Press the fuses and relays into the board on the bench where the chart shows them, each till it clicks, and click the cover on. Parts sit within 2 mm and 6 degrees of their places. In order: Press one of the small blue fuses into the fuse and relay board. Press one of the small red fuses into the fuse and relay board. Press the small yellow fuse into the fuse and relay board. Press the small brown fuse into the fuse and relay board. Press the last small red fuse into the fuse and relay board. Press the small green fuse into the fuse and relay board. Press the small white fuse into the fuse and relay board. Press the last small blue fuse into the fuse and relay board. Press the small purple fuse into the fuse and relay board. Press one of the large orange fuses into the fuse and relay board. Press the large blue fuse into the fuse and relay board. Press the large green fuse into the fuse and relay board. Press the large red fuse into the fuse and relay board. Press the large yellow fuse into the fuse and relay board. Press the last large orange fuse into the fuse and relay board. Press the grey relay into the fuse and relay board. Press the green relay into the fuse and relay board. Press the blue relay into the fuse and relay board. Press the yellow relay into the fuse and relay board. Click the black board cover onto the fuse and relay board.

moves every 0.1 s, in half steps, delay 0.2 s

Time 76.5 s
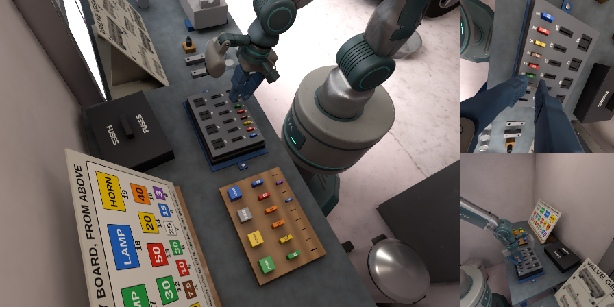C561 R510648374475596489411473464018e603532399

R502510502
R502506500
R502502500
R502500500
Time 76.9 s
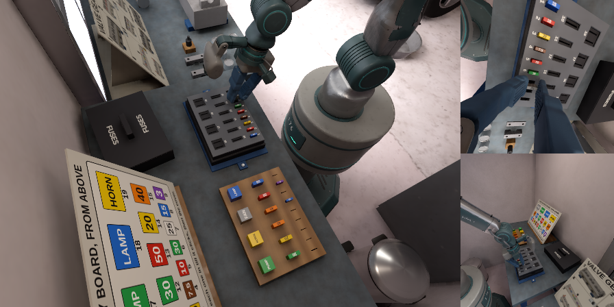C561 R510650375475596490411473463018e601532398

hold
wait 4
R502498498
hold
hold
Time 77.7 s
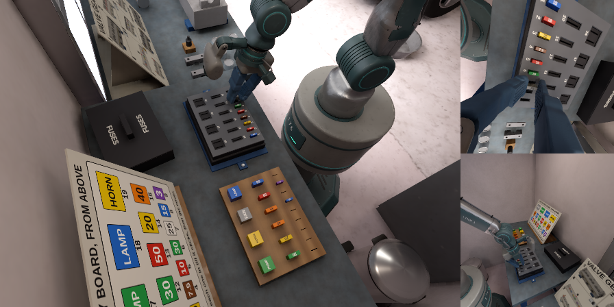C561 R510650374475596489411473464018e600532398

hold
R502500500500500500490
R502504500
R502508500
R502510500
R502510500
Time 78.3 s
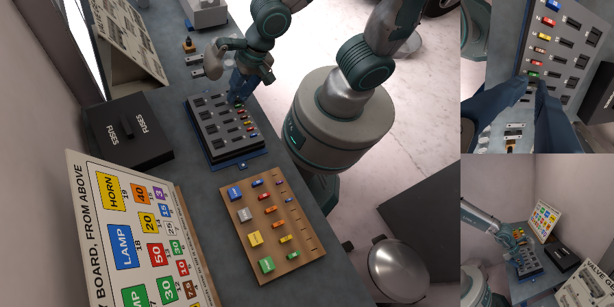C561 R510651374475596490411473463018e600532398

R502510500
R502514500
R502516500
R502514500
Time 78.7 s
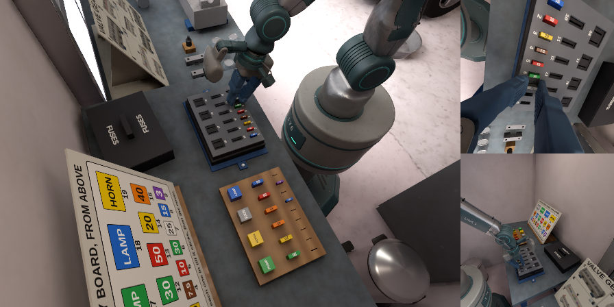C561 R510653374475596490411473463017e598532398

hold
hold
R504510501
R504506503
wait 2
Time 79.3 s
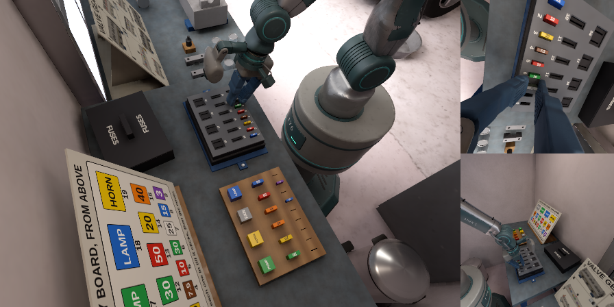C561 R510653374475596489411472464017e599532398

R504512503
R504516503
hold
hold
R504506501500500500510
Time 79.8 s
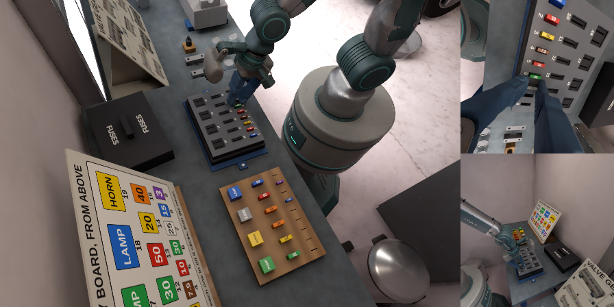C561 R510653374475596490411473464017e598532398

R504498501500500500504
R504496501
R504496503
R504488503
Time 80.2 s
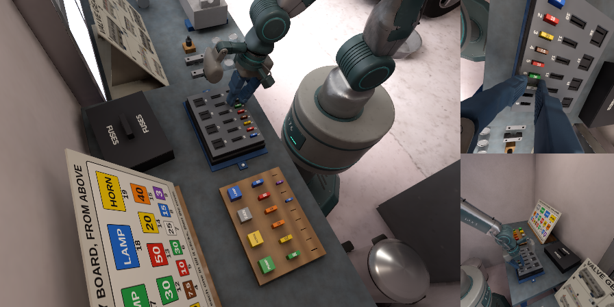C561 R510653374475596490411473464020e599532398

R504480501
R510480502
R513486505
R513496507
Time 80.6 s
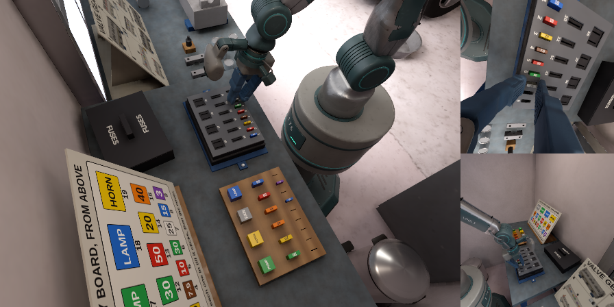C561 R511650375475596490411473464022e601532398

R509502504
R506508501
R504512501
R502514500
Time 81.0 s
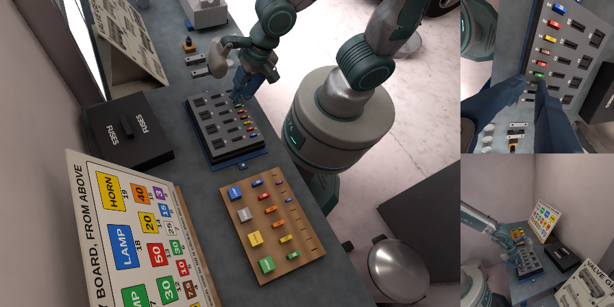C561 R513650375475596490411473464022e603532399

R502516500
hold
hold
R504502499
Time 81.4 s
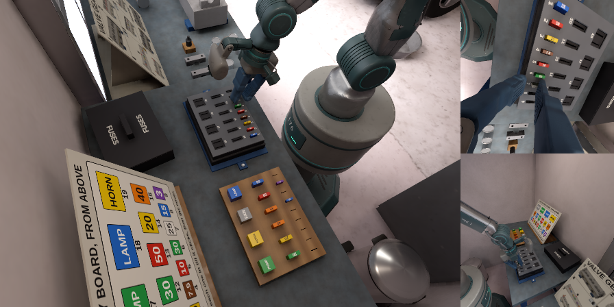C561 R513651375474596489411472464022e602532399

R505488495
R513482474
R521480451
R531488431
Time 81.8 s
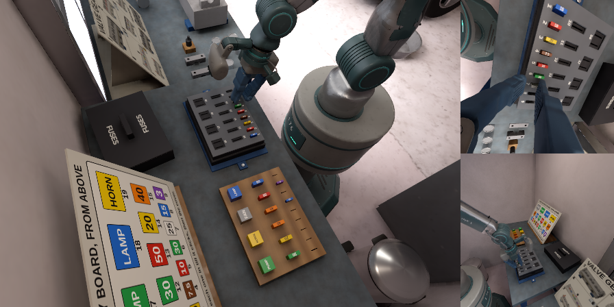C561 R514649373475596490411473464022e604532399

R536494417
R540498406
R542498398
R544498396
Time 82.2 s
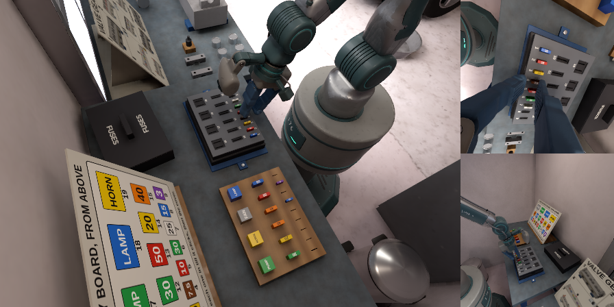C561 R521648356474596490411473464022e605532399

R544498396
R544498396
R544498394
R544500394
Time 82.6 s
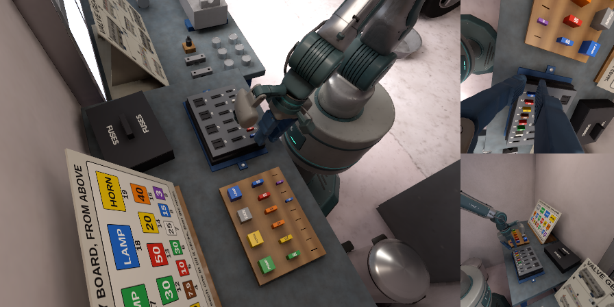C561 R531648331474596490411473464022e601532395

R544500398
R538502409
R533504423
R526510440
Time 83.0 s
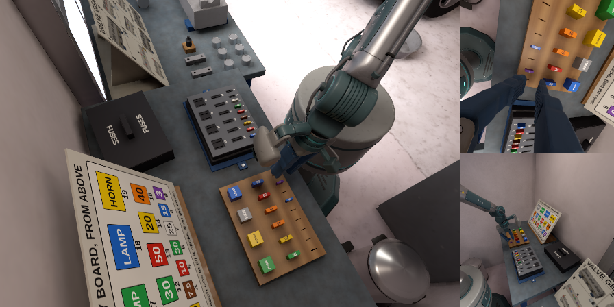C561 R539649312475596490411473464022e597533385

R520518457
R513522476
R506520489
R502514498
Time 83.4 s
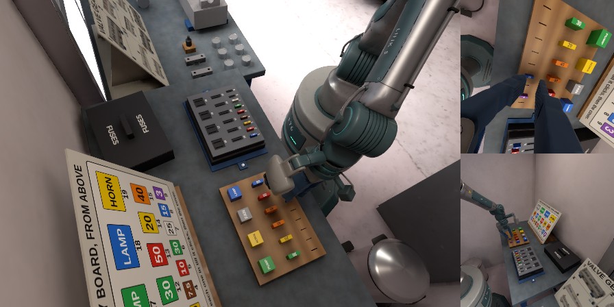C561 R543653302475596490411473464022e595535377

R502510502
R502506502
hold
R502500502
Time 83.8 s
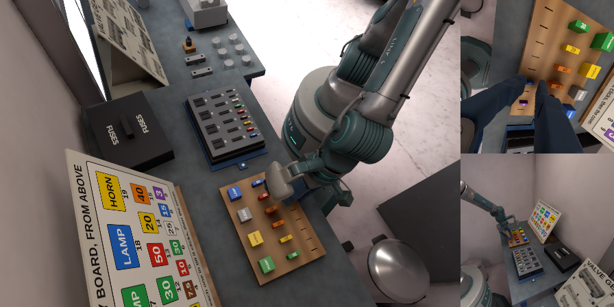C561 R543655302475596489411473464022e594535375

hold
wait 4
R499496504
hold
hold
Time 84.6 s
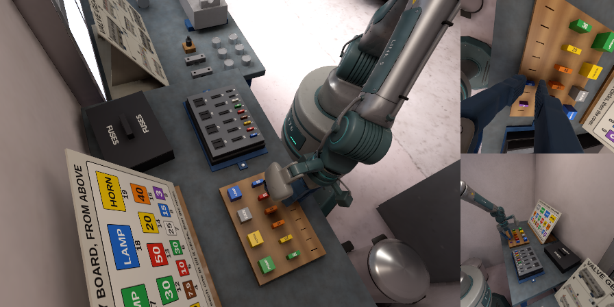C561 R543656302475596489411473464022e594535375

R502498502
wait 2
R504504503
R504510503
R504512503
